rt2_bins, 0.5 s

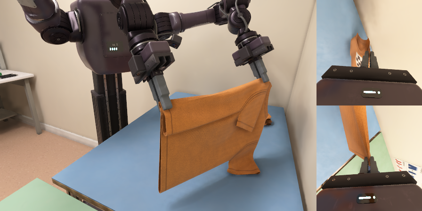R 570 -94 279, 56 1 -83, 83 2 56, 6. L 560 294 280, 56 2 -83, 83 2 56, 4. Base. Camera 887 -313 431, -78 50 -37, 54 84 0

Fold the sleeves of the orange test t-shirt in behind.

0 102 127 105 128 132 134 238 93 127 105 128 131 133 253 128 128 128
